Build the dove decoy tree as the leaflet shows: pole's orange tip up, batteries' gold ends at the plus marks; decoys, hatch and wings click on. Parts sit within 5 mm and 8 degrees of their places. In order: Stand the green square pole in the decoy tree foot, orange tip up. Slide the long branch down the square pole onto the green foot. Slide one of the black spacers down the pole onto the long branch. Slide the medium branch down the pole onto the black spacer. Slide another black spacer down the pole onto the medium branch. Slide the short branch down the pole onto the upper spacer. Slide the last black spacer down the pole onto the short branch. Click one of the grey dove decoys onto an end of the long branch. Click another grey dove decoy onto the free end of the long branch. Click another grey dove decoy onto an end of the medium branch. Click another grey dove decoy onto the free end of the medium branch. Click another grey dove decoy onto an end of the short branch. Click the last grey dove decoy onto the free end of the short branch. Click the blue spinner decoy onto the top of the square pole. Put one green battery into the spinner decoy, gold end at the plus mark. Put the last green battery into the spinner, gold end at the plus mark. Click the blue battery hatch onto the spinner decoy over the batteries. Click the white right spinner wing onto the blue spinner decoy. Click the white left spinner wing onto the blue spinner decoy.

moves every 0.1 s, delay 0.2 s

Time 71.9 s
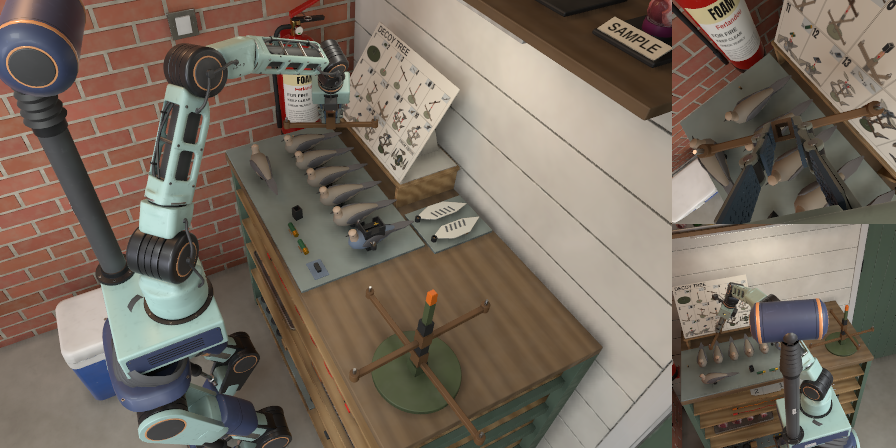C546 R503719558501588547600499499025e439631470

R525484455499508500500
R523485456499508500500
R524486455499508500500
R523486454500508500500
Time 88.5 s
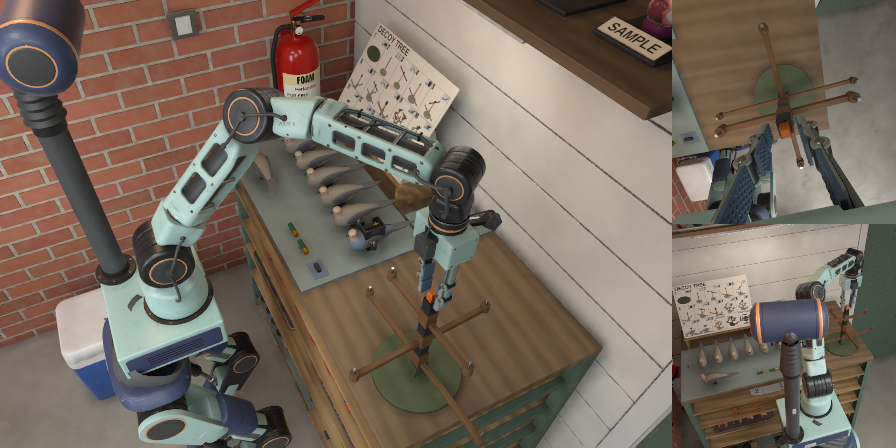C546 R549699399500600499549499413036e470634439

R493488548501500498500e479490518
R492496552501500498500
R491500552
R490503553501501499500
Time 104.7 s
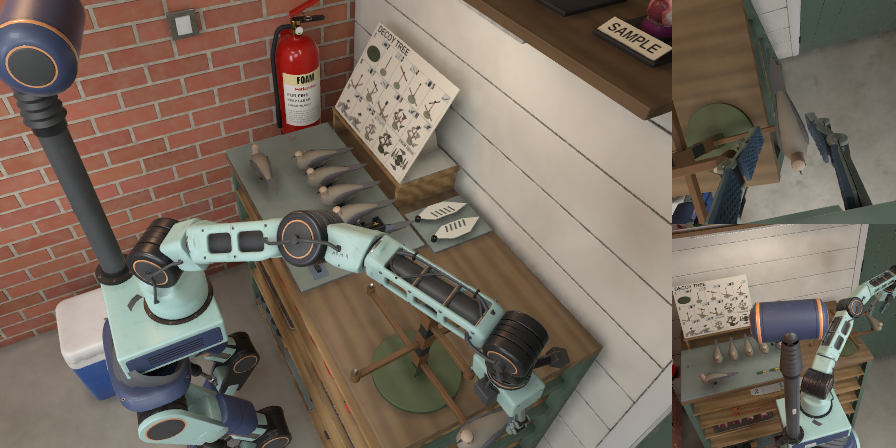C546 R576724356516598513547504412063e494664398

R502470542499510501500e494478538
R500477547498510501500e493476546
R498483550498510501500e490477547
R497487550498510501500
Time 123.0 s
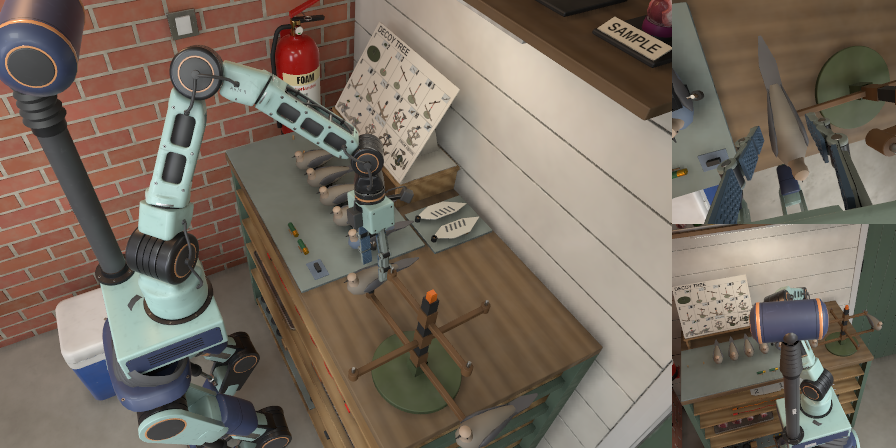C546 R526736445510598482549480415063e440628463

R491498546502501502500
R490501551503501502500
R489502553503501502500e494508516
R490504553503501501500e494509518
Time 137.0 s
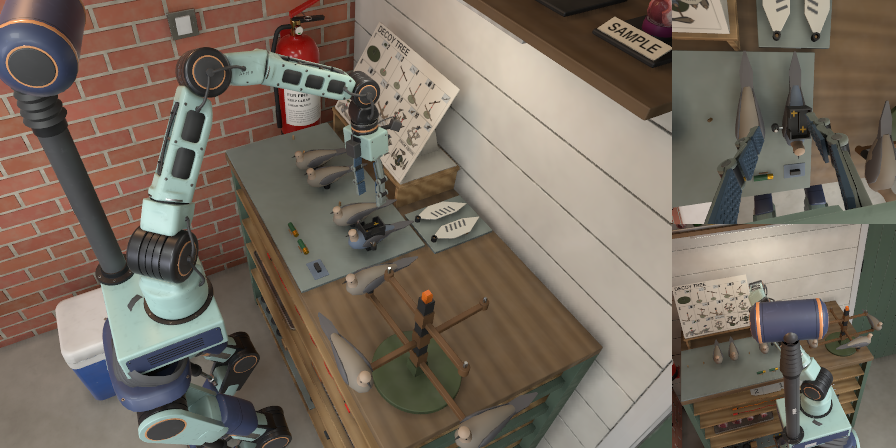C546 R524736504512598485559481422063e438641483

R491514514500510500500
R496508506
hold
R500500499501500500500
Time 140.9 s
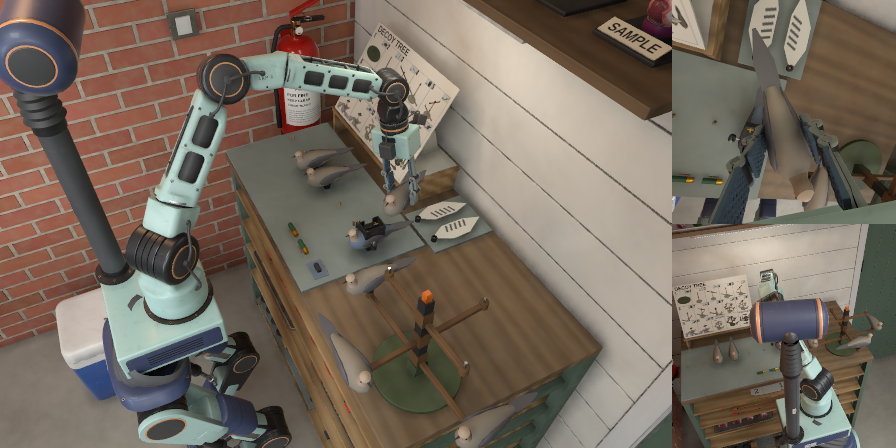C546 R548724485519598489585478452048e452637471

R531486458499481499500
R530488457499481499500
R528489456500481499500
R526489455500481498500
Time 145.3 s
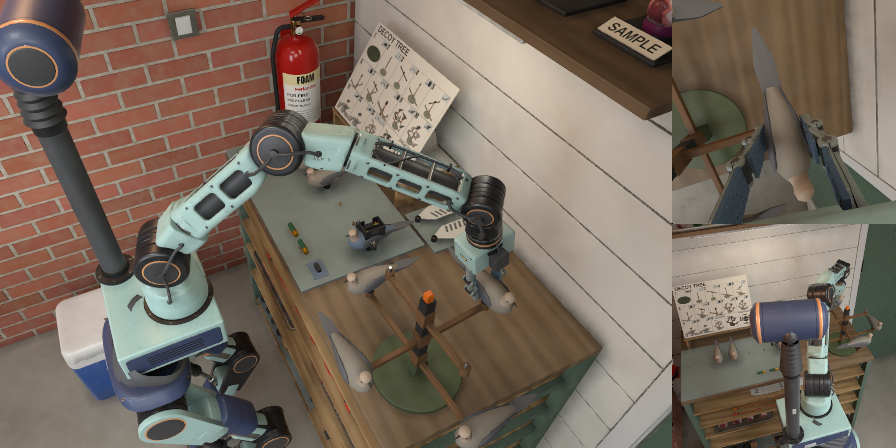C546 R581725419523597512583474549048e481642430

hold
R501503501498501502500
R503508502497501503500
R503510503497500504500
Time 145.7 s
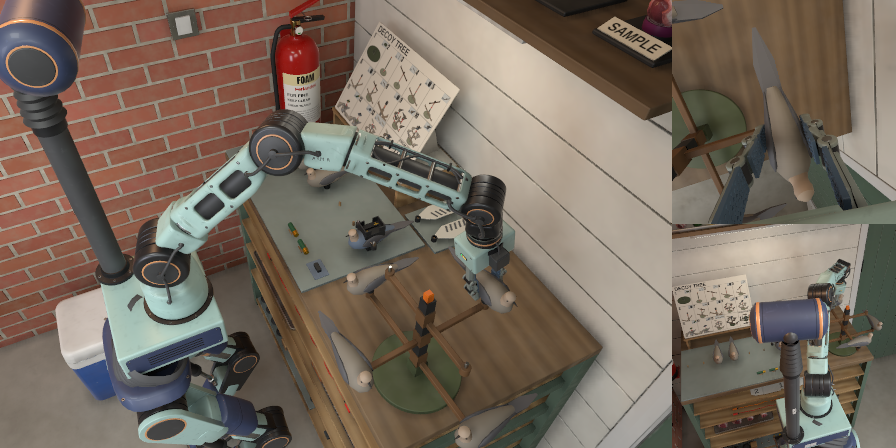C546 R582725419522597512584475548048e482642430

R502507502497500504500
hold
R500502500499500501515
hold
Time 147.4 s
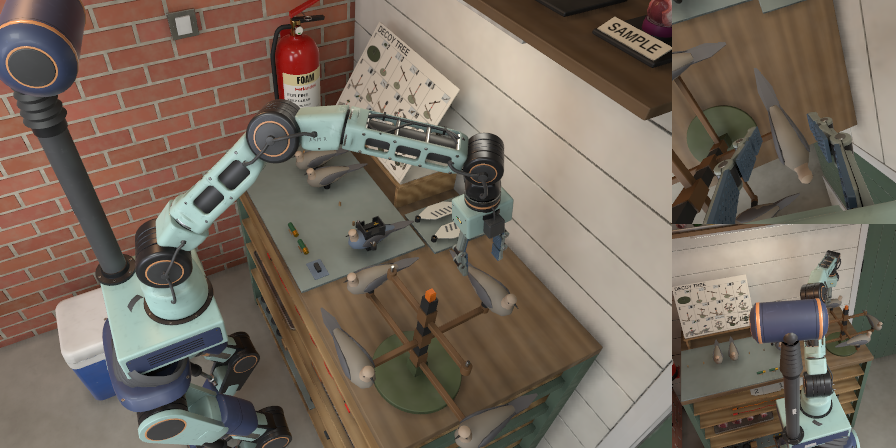C546 R577714432518598504593482531068e477640440

R480500551500514502500
R480502550500513502500
R479503550500513502500
R478504550500513503500e486501525
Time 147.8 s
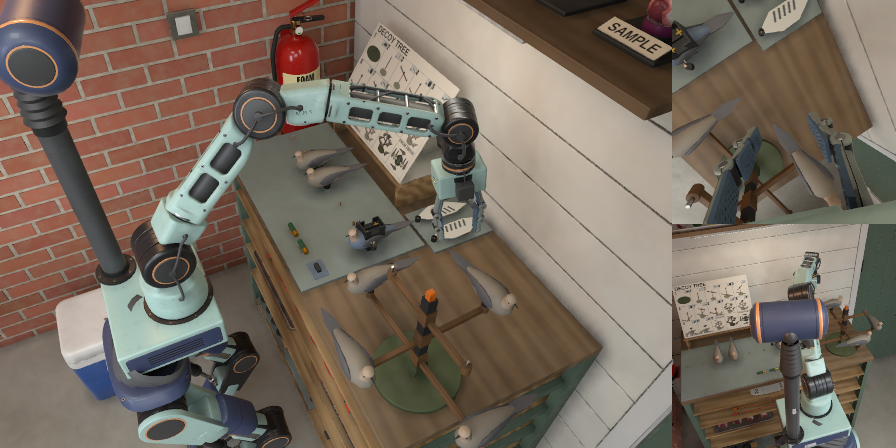C546 R568714455516599500598484511068e469637451

R477504548500512503500e487502525
R476505549500512502500e486502522
R475505548501512502500e486503520
R474506548501512502500
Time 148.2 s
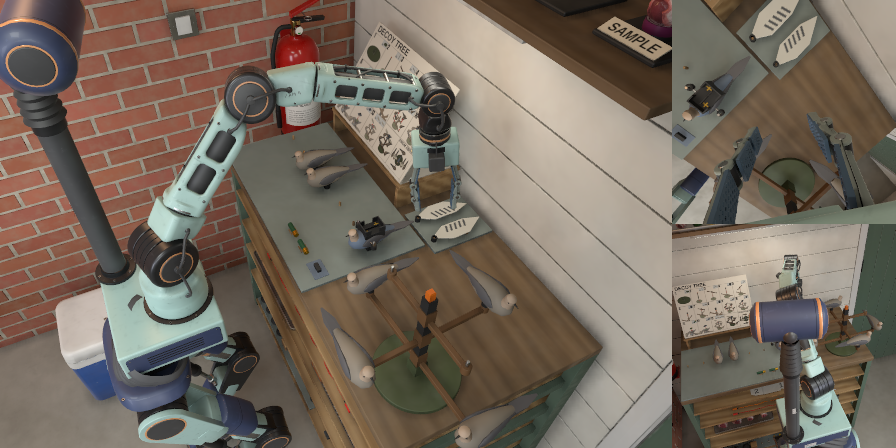C546 R558715476513599497599486492068e463637461

R475506546501512502500
R474506546501512502500
R473507545501511502500
R471508546501512502500
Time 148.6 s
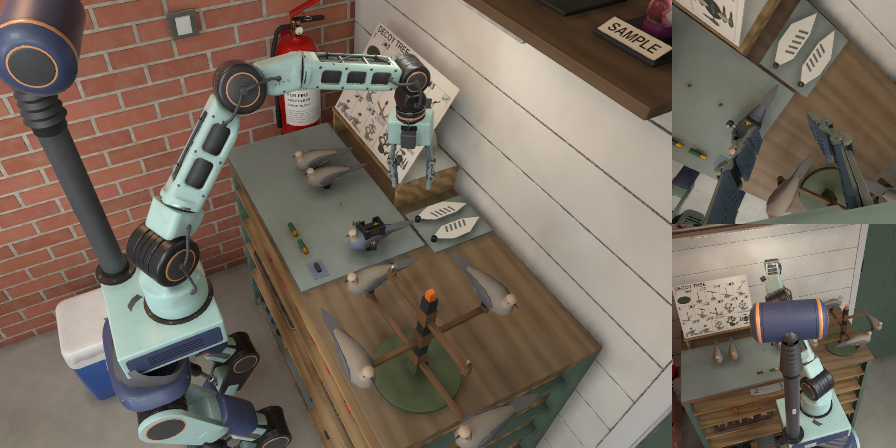C546 R545718500510599496595489471068e458639470

R471508546501512501500e487509522
R470508546501512501500
R470509544501512502500
R470509542501512502500
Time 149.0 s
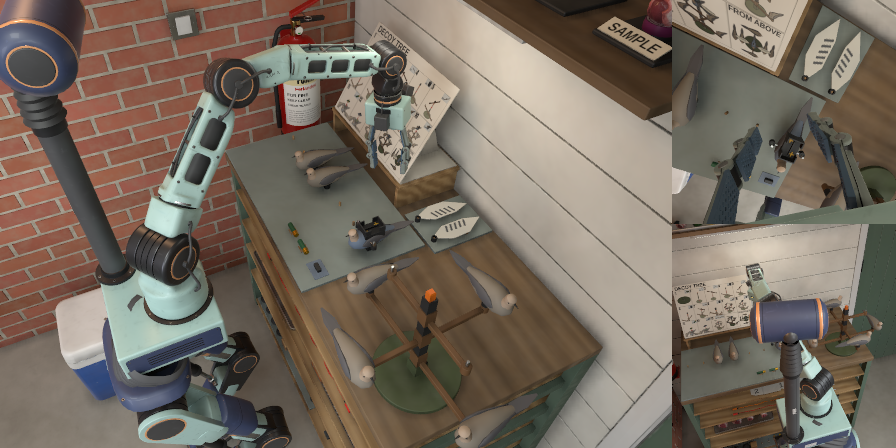C546 R534721518508600495589490456068e452642479

R469510543501512502500
R467511543501512501500
R467512542502512501500
R467512540502512502500e487514518
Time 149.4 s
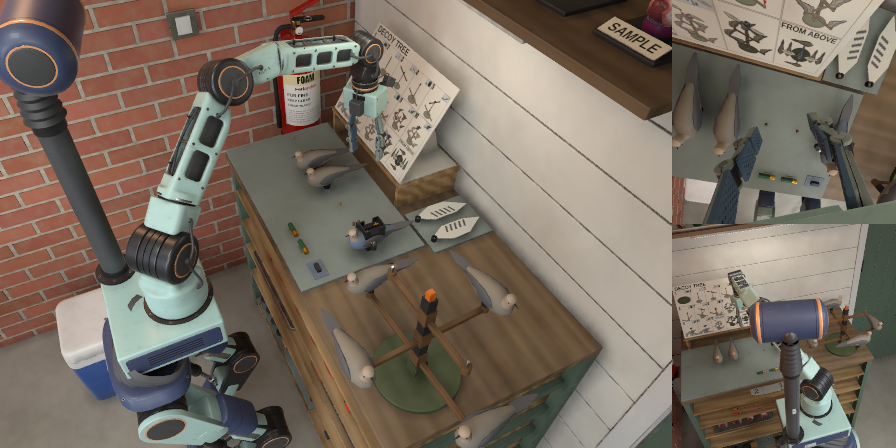C546 R520726537506600495580493440068e447648486

R467513539502513502500
R466515540502513501500
R466516538502514501500
R465520537502515501500
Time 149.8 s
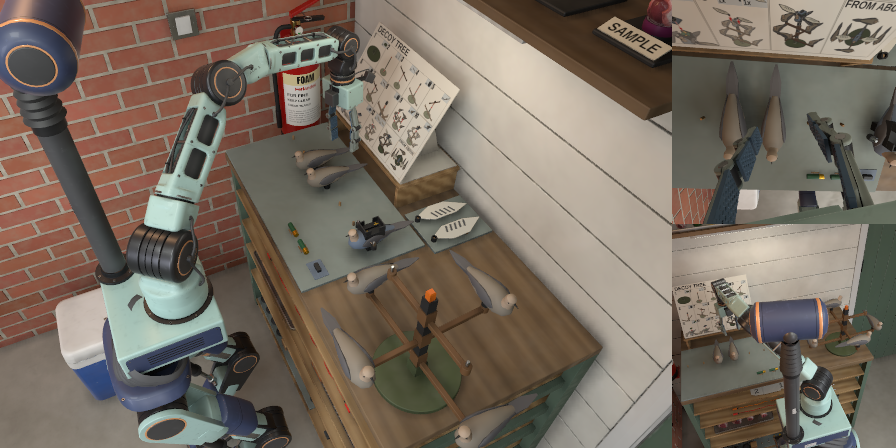C546 R506732554503600497567496426068e442654494

R468523533502515501500
R477522523502513501500
R485519514502510501500
R493511506501505501500
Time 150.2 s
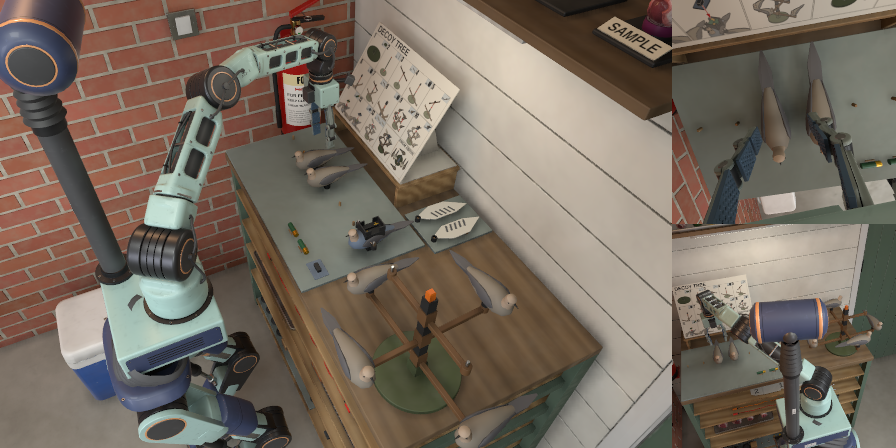C546 R492741568502600499549498413068e437661500

hold
hold
R501500500501500500500
hold
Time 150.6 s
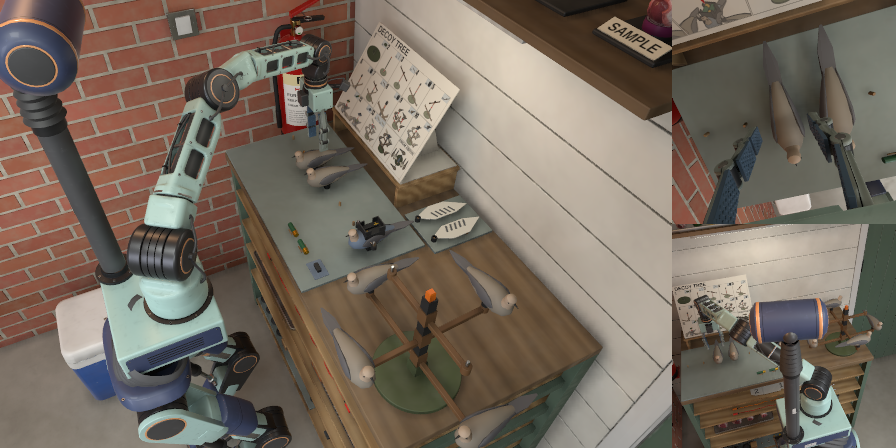C546 R490744570501600499545499411068e437663501

hold
R500510499
R501521499500501500500
R501531500e498513507
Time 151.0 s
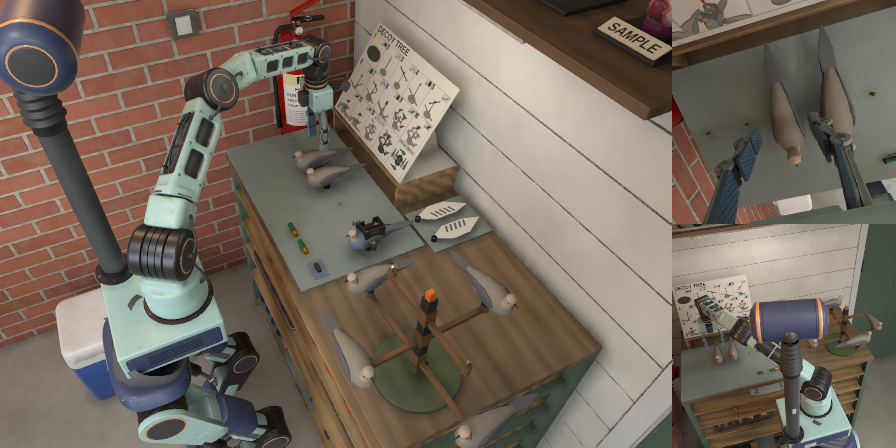C546 R490746570501600500545500411068e436663501

R500534500
R500528500
R500519500
R500509500
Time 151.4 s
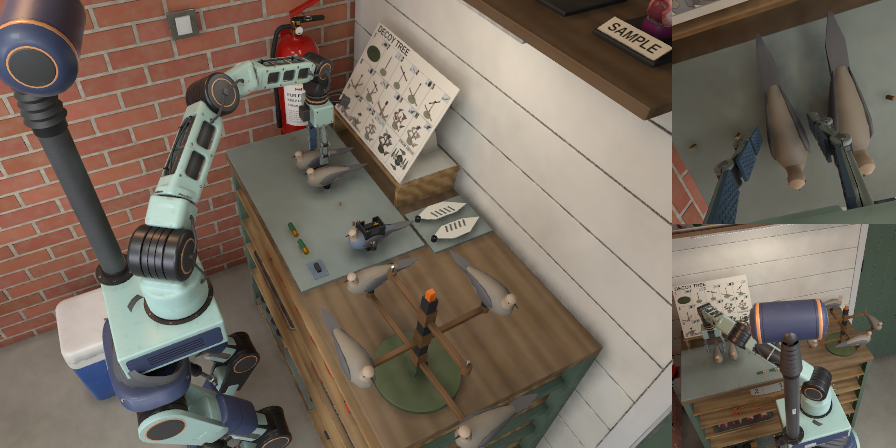C546 R491759570501600500544500410068e436668504

hold
hold
R500500500500500500460
R500500500500500500460
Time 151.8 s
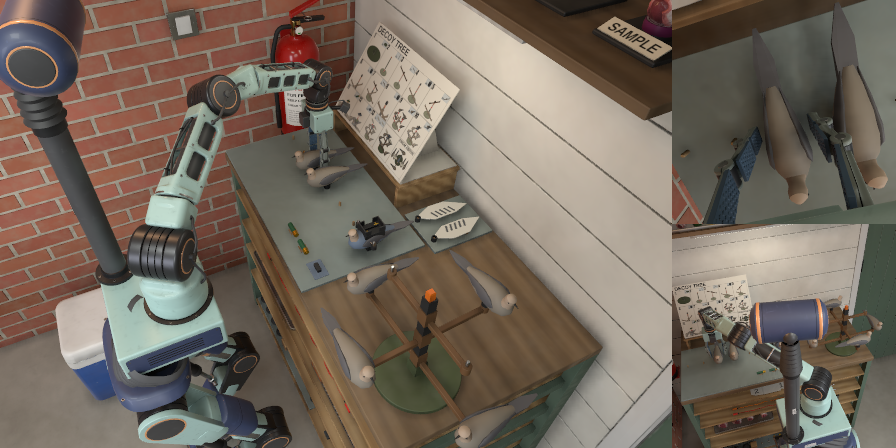C546 R491761570501600500544500410068e436669504

R500500500500500500460
R500500500500500500460
R500500500500500500490
R500500500500500500490
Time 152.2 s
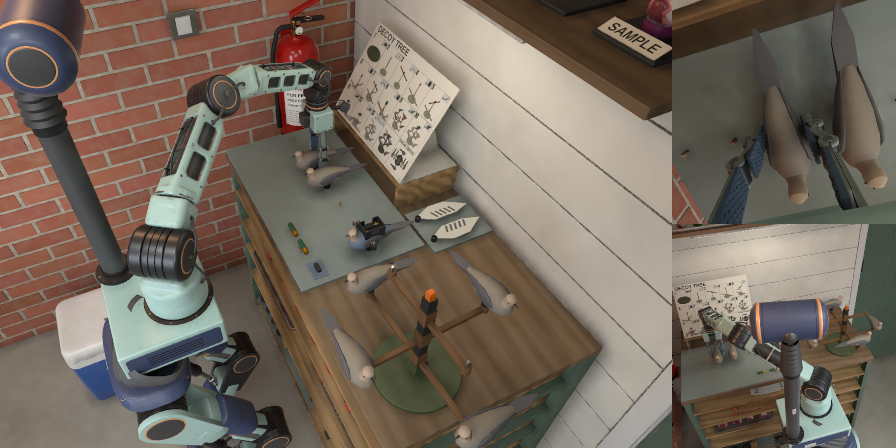C546 R491761570501600500544500410048e436669504

R500500500500500500490
hold
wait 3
R501487499
R501473497
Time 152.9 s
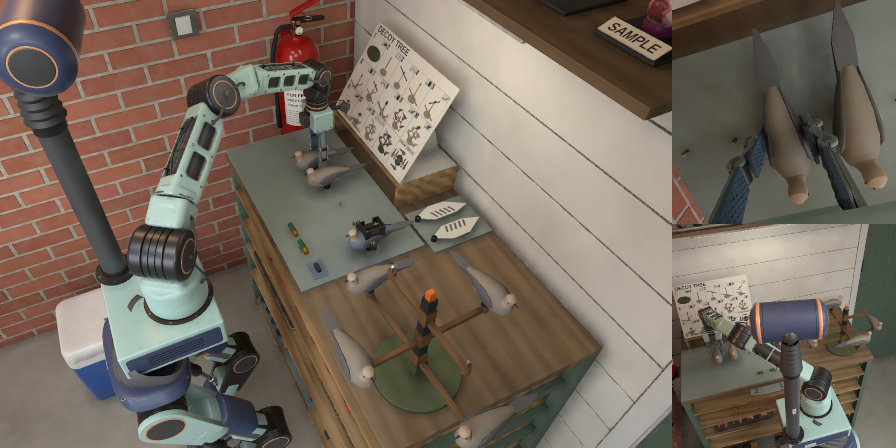C546 R491761570501600500544500410048e436669504

R504465487
R507464476
R510466468
R513468461499499500500e495470481
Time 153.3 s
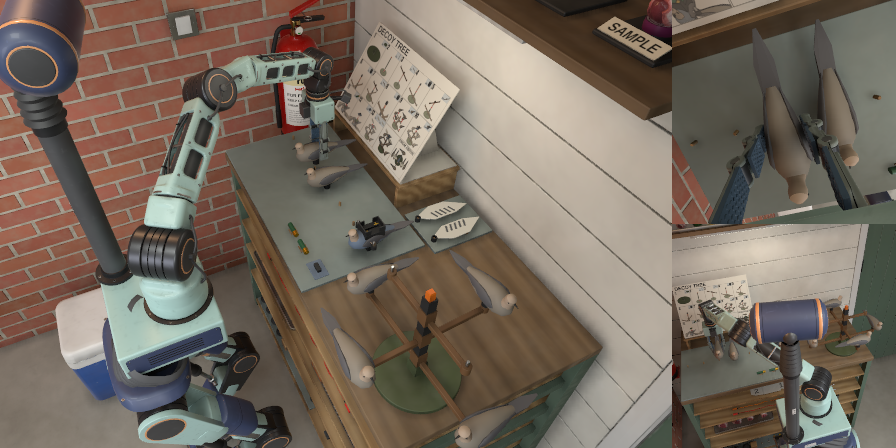C546 R493746562501600501544500410048e435659499

R514472458
R513474458499499500500
R515475455
R514477456
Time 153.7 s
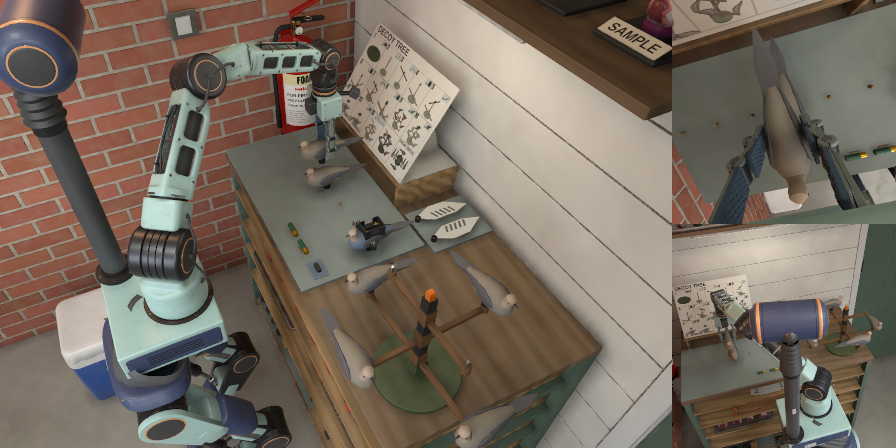C546 R498735546501600501545500411048e433645489

R515478455
R515478455499499500500e500481478
R515479455e500483479
R515480455e501484477
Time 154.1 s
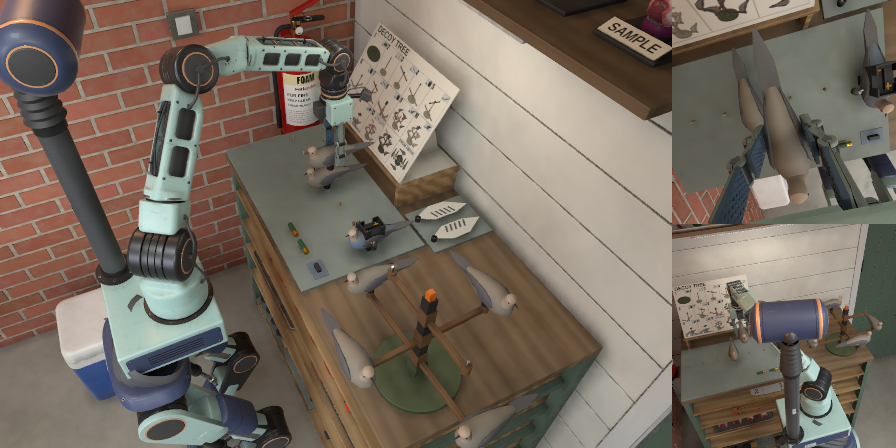C546 R505725526501600501546500411048e433635478

R515480454e503486477
R515480454
R515481454
R515482454499499500500
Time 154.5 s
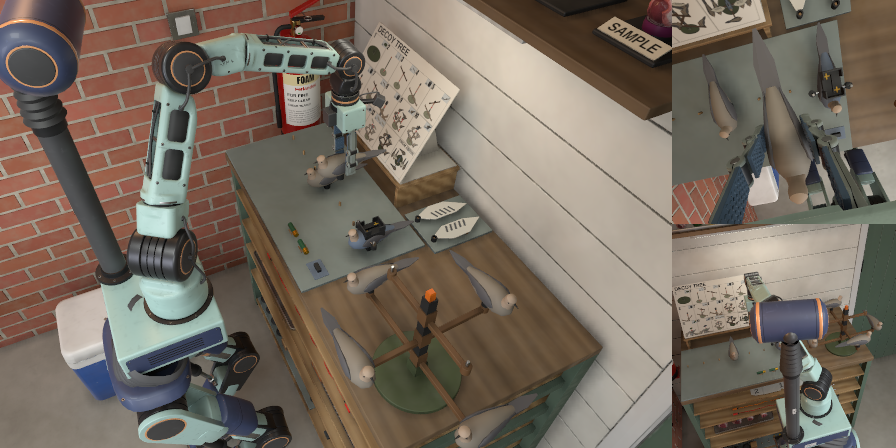C546 R511716506501600500546500411048e434628467

R515483453
R515483453
R515484453e504494484
R516484453500499500500e505496486
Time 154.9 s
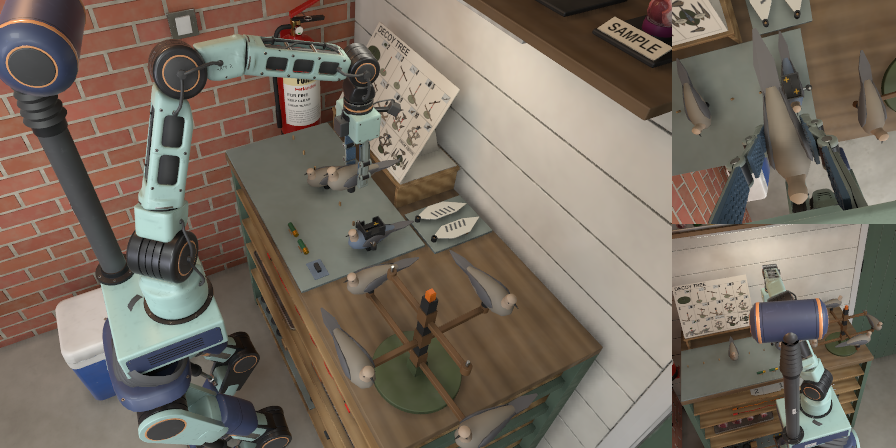C546 R518708485501600500547500412048e435623457

R516485452e506497487
R516486452
R515487453
R516488452499499500500
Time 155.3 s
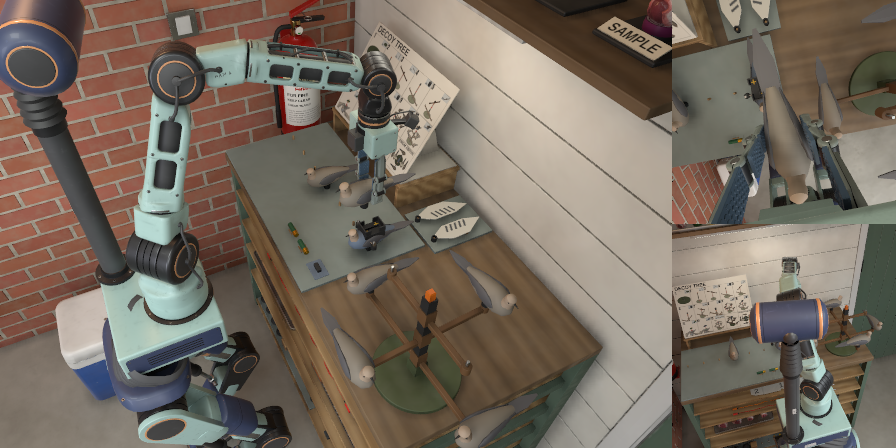C546 R524702464500600501548500412048e438622450

R516490453
R516492452
R516496451
R515501455
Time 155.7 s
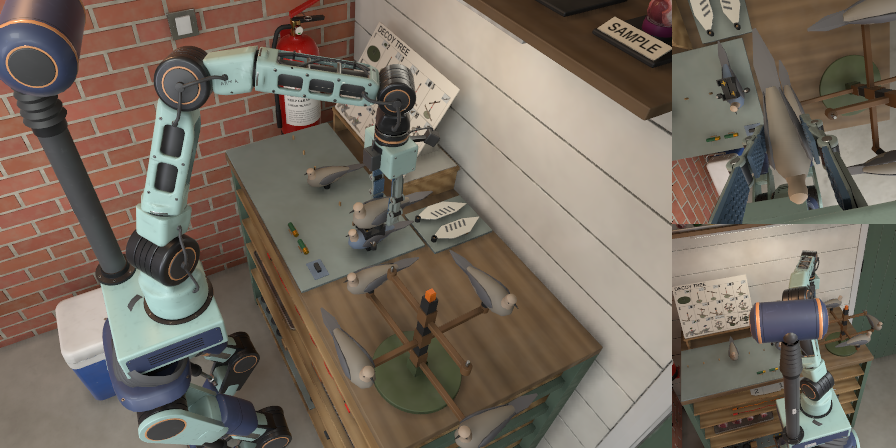C546 R531697442500600500548500412048e444622446

R511508466499499500500
R507512478e510504502
R503509491e504502503
R501503498500500499500e500500501
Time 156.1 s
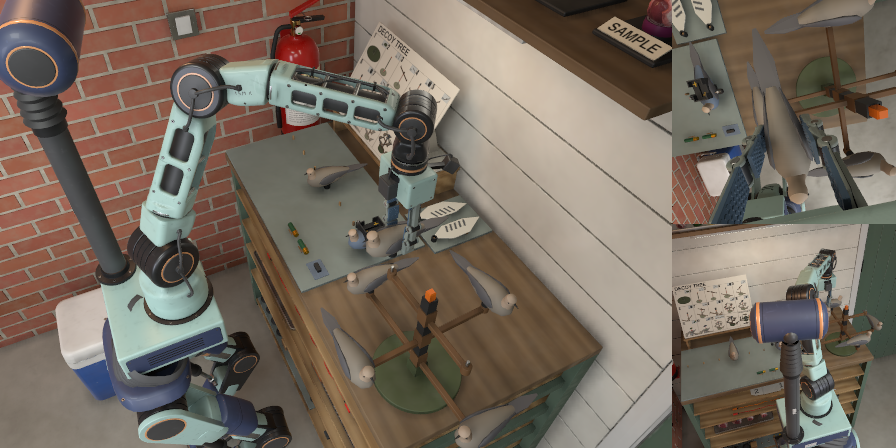C546 R536700426500600500549500413048e451624445

hold
hold
R500508501
R500515500
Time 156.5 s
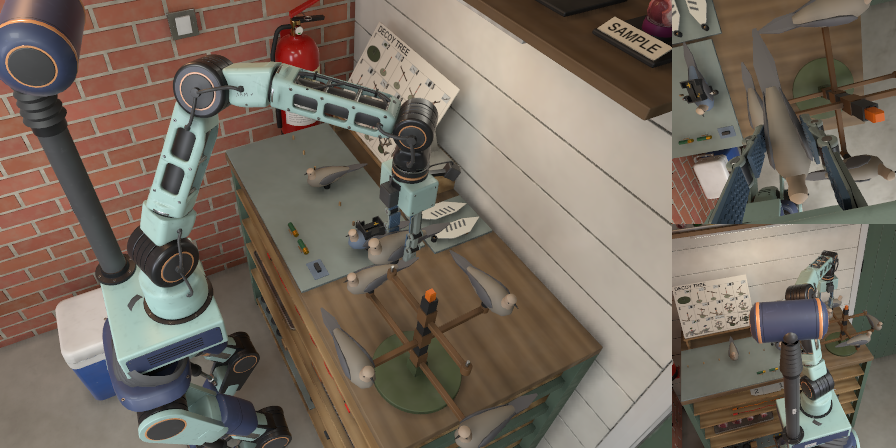C546 R536701426501600500549500413048e451624445

R500517500
R499515500
R498513502497500498500
R497512504494500497500
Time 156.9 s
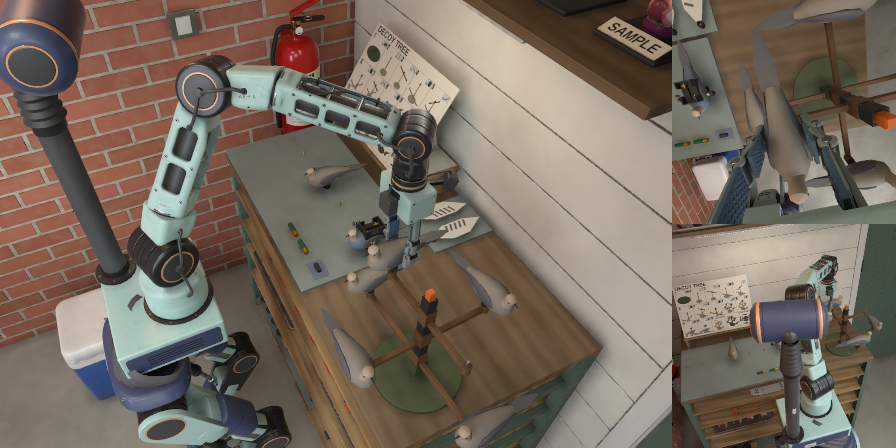C546 R536708427501600500549499413048e451625446

R496513505493500496500
R497514505494500497500
R498516502495500498500
R499520500497500498500
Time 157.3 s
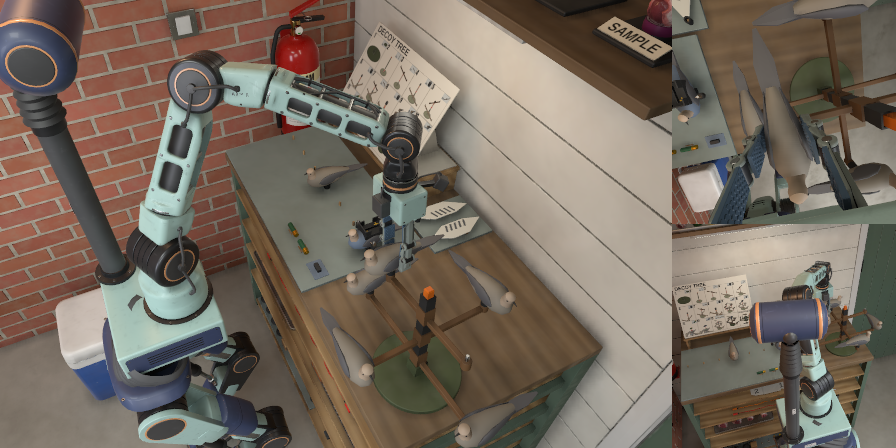C546 R535712429505599491549490413048e447624448

R500519498
R501515496
R503506495503500502500
R504497493505500503500
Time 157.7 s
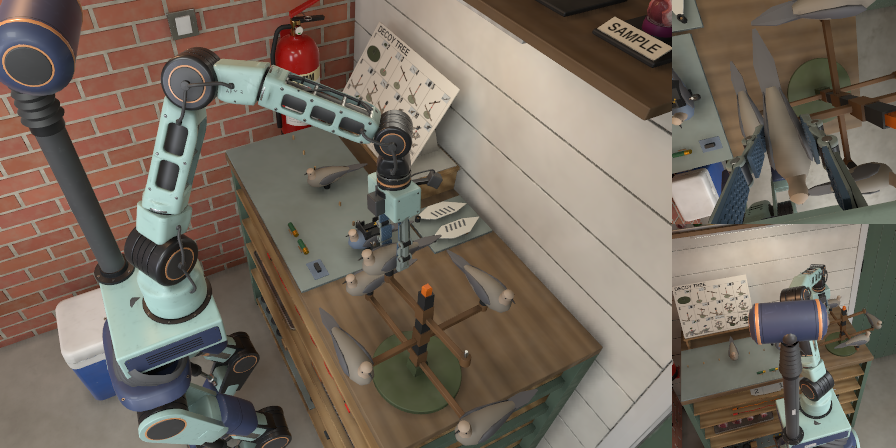C546 R534713430507599489549487414048e445623449

R505492491507500504500
R505490490508500505500
R505490491508500505500
R504491492506500503500
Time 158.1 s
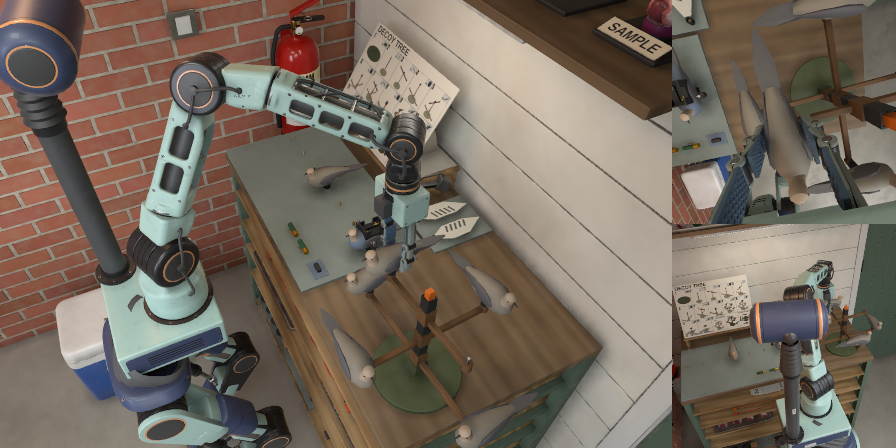C546 R536709426501600498549498413047e451625446

R502495496504500502500
hold
hold
hold
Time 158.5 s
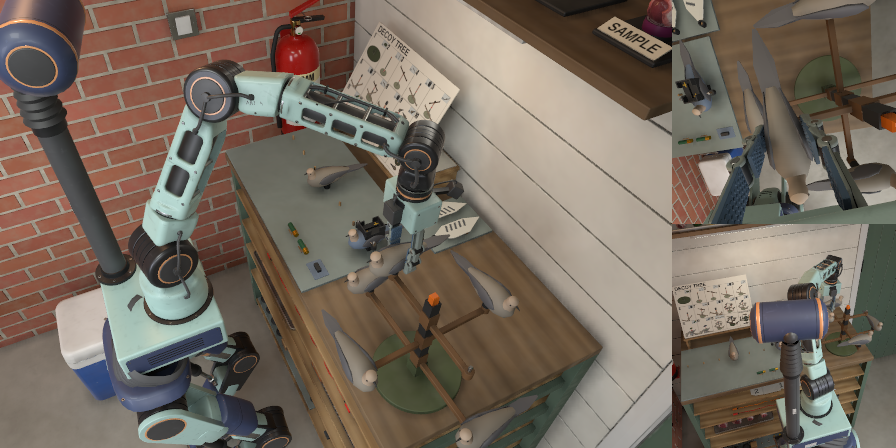C546 R537707424498600504549505413047e455626444

R500499500
R499501501499500499500
R497504505496500498500
R496506507494500497500e487497509
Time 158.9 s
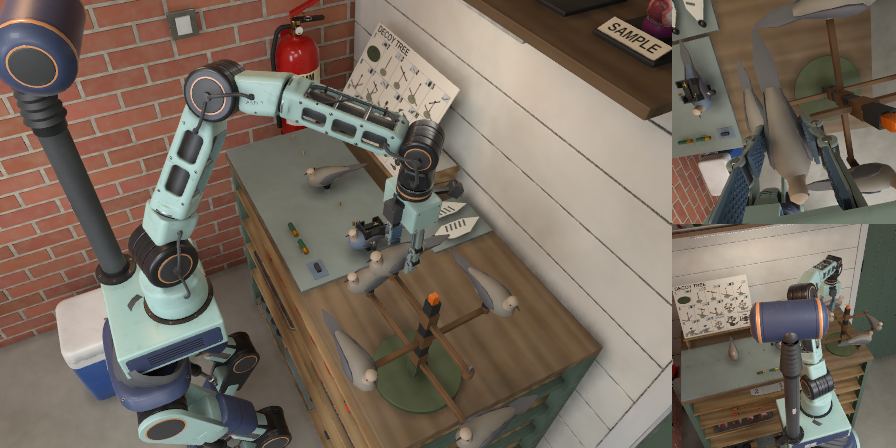C546 R537708425499600503549503413047e454626445

R496507507494500496500
R497505505495500497500
hold
R500500500500500500515
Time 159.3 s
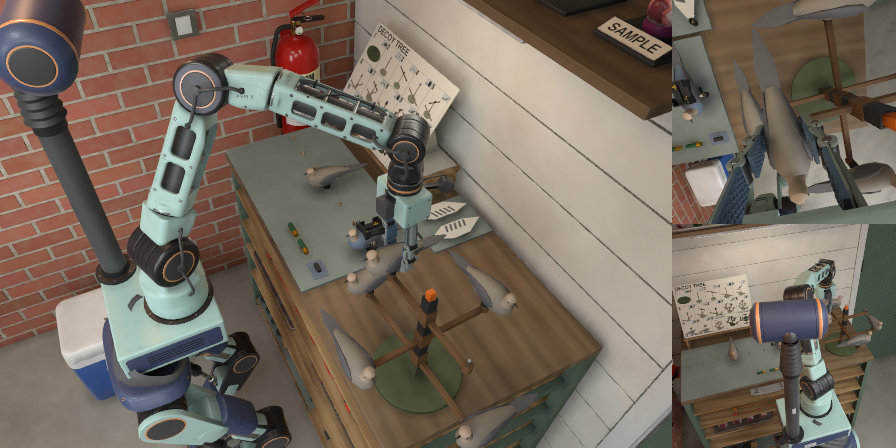C546 R535710427503600495549494413047e449624447

hold
hold
hold
hold
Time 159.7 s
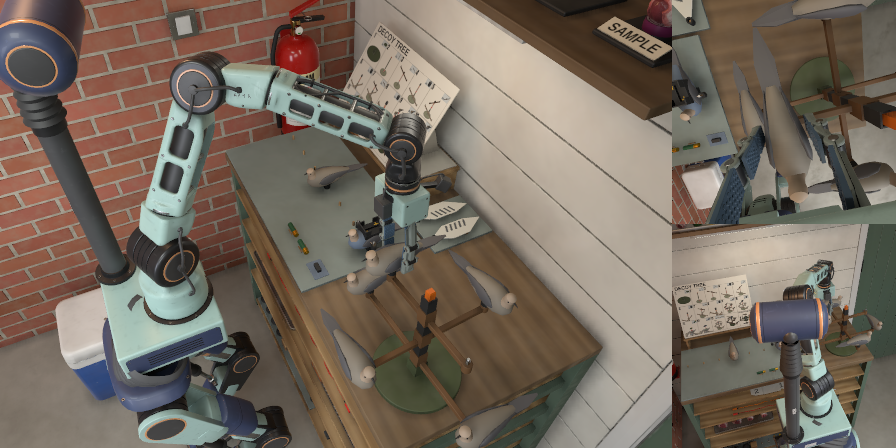C546 R535710427503600495549494413063e449624447

hold
R500486500
R500473501
R499470503
R497475509500500499505
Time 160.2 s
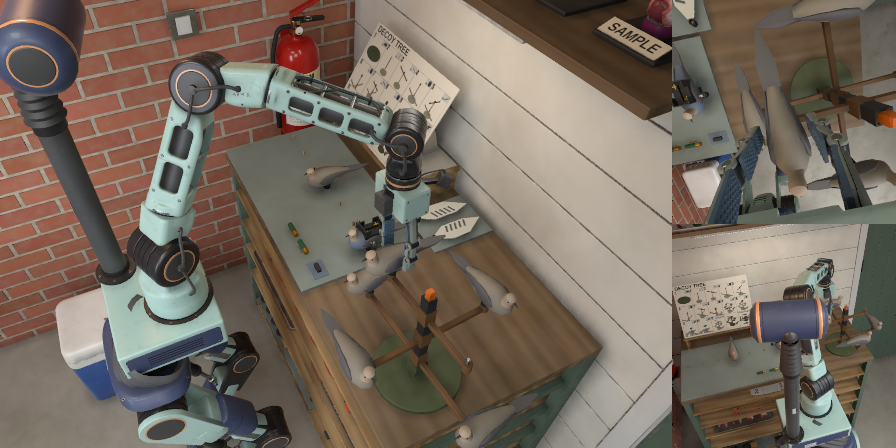C546 R535704427503600495549494413063e447623446

R493485524501500499500
R489495538502501499500
R486503547502501498500e481496503
R485507551e481496503
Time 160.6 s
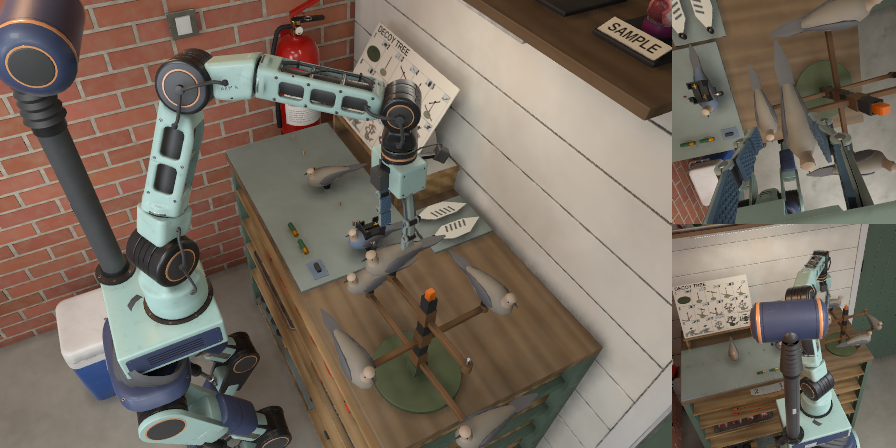C546 R533697437505600497548495413068e442621445

R484510552502500498500e484497502
R485512551502501498500
R484513551502501499500
R485513550502500499500
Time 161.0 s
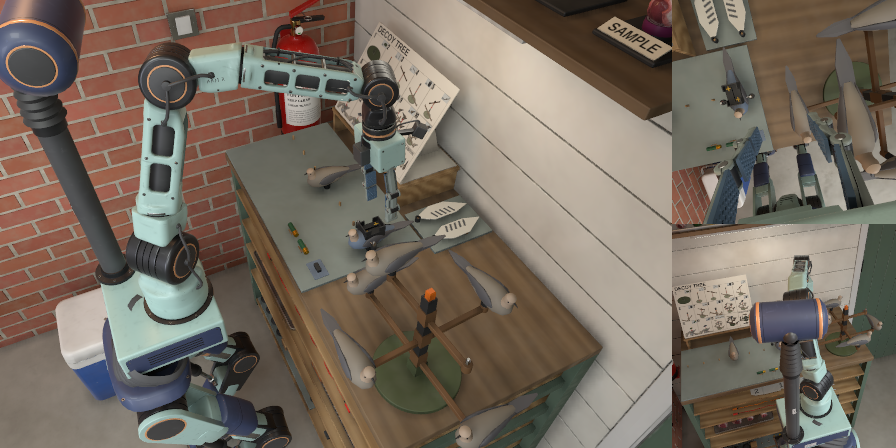C546 R526701460509600499547495412068e434620446

R485515551502500499500
R485515550502501499500
R485516549502501498500
R485516549502500498500e493506519
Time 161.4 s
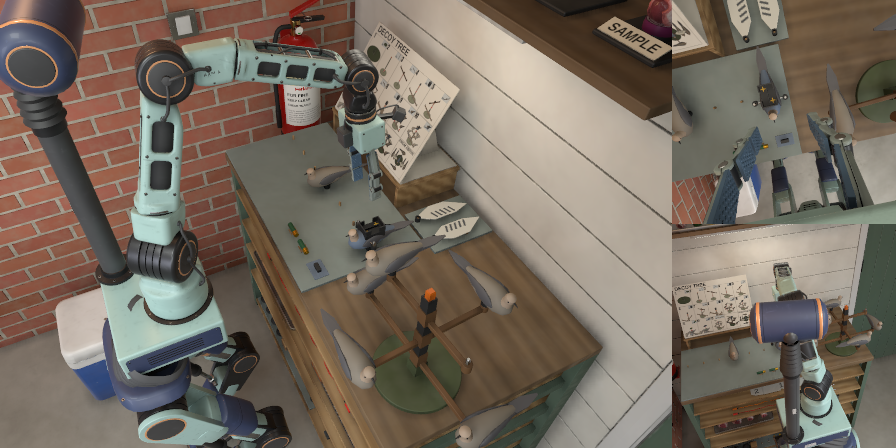C546 R519708482510599501546496411068e431621452

R485518550502500499500e494508523
R486519550502500499500e495509524
R485519549503500499500e495510524
R485519548503500498500
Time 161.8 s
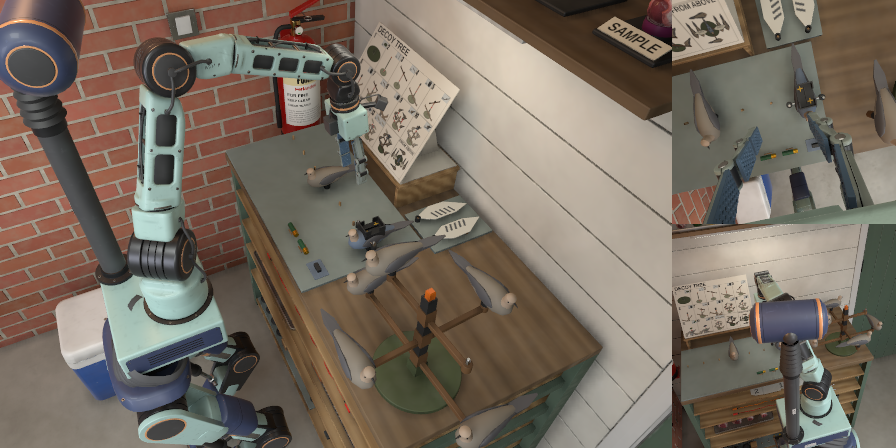C546 R513716504513599503546496411068e429625462

R486521547502501498500
R486522548502501498500
R486524548502500498500
R486525545502500498500
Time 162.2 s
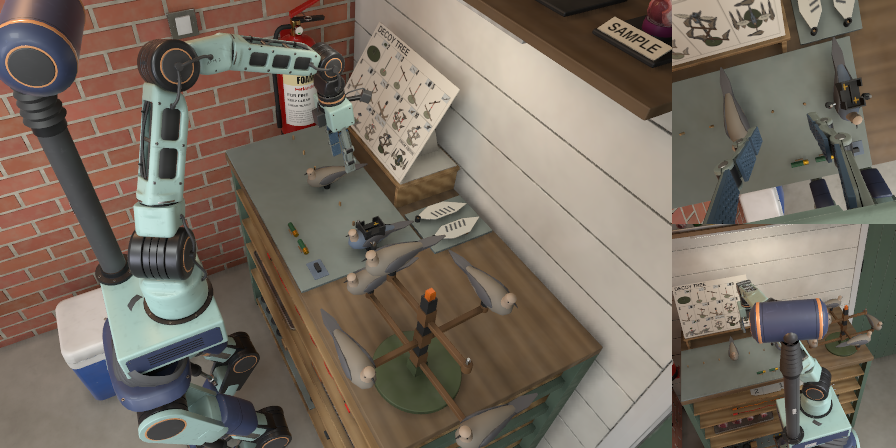C546 R507725526516599505545497411068e427631473

R486529544502500498500
R488531540503500498500e495522526
R492530529
R496524516502500499500
